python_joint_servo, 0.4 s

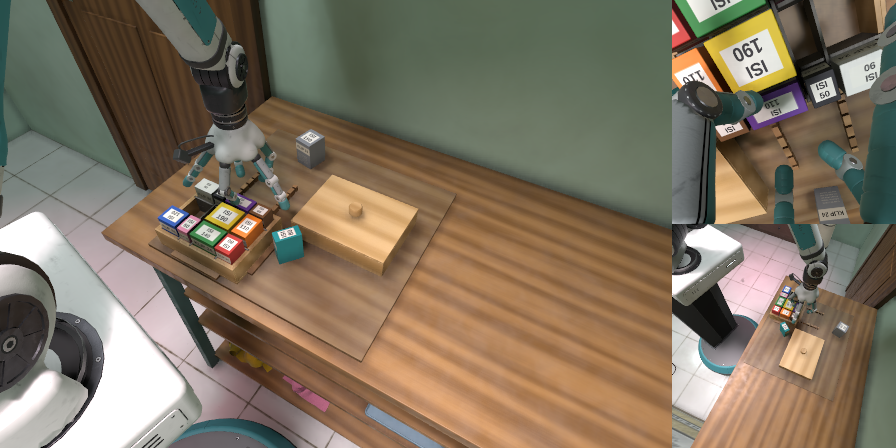R joints -31 35 112 2 33 4, 475 253 114, -1 1 -100, 90 44 0, 65, tips 0 -41 147, 104 -34 137, 24 32 147, -24 33 146, -99 -32 139. Torso joints 752. Base. Camera 149 -304 685, 48 46 -75, 68 -73 -1
arm.servo_j([-0.537, 0.612, 1.963, 0.029, 0.567, 0.062])
arm.gripper.move(0.065)
arm.move_thumb(0.000, -0.041, 0.147)
arm.move_index(0.104, -0.034, 0.137)
arm.move_middle(0.024, 0.032, 0.147)
arm.move_ring(-0.024, 0.033, 0.146)
arm.move_little(-0.099, -0.032, 0.139)
torso.move(0.752)
base.move(0.000, 0.000, 0.000)

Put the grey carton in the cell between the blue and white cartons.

arm.servo_j([-0.481, 0.825, 1.550, 0.006, 0.765, -0.587])
arm.gripper.move(0.068)
arm.move_thumb(0.000, -0.042, 0.147)
arm.move_index(0.112, -0.037, 0.130)
arm.move_middle(0.024, 0.033, 0.147)
arm.move_ring(-0.025, 0.034, 0.146)
arm.move_little(-0.112, -0.036, 0.130)
